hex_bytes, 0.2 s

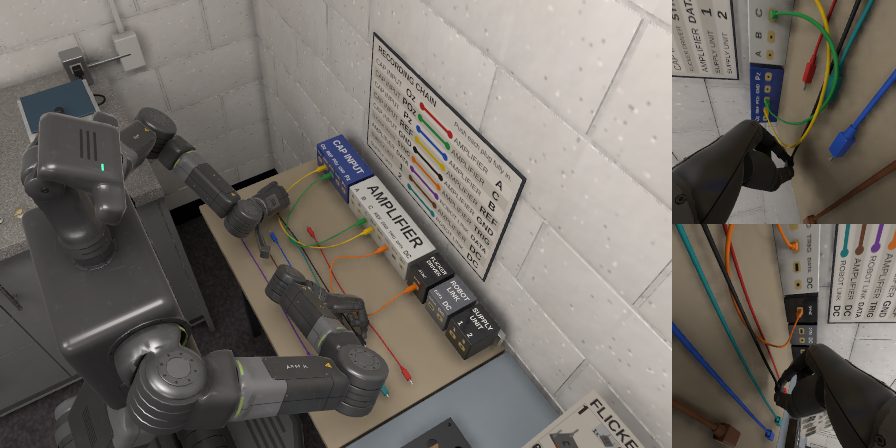R 51 1176 564, 40 71 -59, 86 -7 51, 0, tips 13 36 124, 16 57 126, 7 45 63, -10 43 56, -22 42 51. L -182 1175 961, -30 71 64, -88 6 -48, 0, tips 13 -37 125, 16 -58 127, 7 -45 63, -10 -43 56, -22 -42 51. Base. Camera 1209, 0 80 60, 100 0 0

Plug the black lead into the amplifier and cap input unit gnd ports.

70877270572E81372CFFF80281C7FA8008008008008008008008008008008008007078817028CF8168D7FFF800800800800800800800800800800800800800800800800800800
